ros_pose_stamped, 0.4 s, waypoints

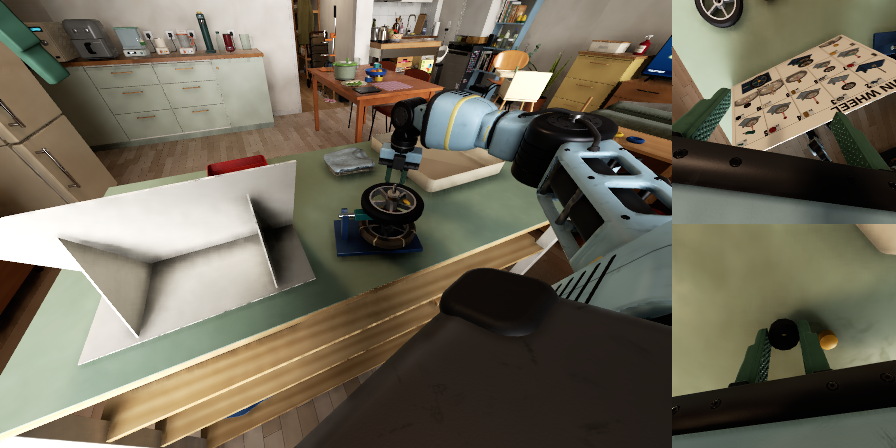R 575 -544 38, 0 2 -100, -81 -59 -1, 30. L 638 63 389, 18 -22 -96, -77 -64 0, 110. Base. Camera 202 -49 429, 59 -43 -68, -59 -81 0
right_pose: {position: {x: 0.5746, y: -0.5445, z: 0.0381}, orientation: {x: -0.892, y: 0.453, z: 0.004, w: 0.010}}
right_gripper: {position: 0.0303}
left_pose: {position: {x: 0.6378, y: 0.0629, z: 0.3895}, orientation: {x: 0.897, y: -0.418, z: 0.132, w: 0.063}}
left_gripper: {position: 0.1100}
base: {forward: 0.0000, left: 0.0000, turn_left: 0.000}

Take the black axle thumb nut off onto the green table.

right_pose: {position: {x: 0.5764, y: -0.5457, z: 0.0105}, orientation: {x: -0.887, y: 0.461, z: 0.000, w: 0.009}}
right_gripper: {position: 0.0014}
left_pose: {position: {x: 0.6374, y: 0.0633, z: 0.3902}, orientation: {x: 0.897, y: -0.418, z: 0.132, w: 0.063}}
